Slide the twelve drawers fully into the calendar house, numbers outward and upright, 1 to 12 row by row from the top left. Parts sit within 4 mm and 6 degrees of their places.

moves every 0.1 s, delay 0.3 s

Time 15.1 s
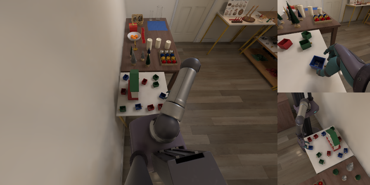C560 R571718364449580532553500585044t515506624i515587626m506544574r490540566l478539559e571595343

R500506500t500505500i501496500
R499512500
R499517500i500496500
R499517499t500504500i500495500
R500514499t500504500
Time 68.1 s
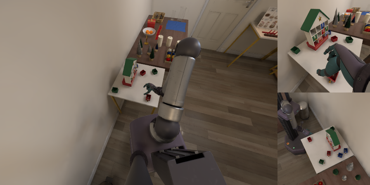C560 R513689363436577499498500600043t515507624i515587625m507543574r490540566l479539559e551565337

B499495505
B501491509
B502480518
B502469526
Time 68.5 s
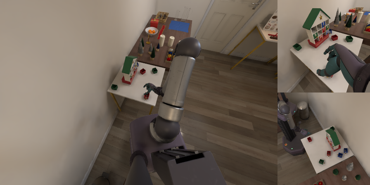C560 R512689363436577499498500600043t515507624i515587625m507543574r490540566l479539559e550565337

B503460534
B503453541
B505446548
B506440553
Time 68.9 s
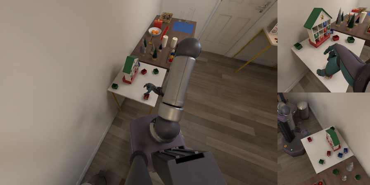C560 R514689363436577499498500600043t515507624i515587625m507543574r490540566l479539559e551565336

B506435557
B507432560
B507429563
B508427564
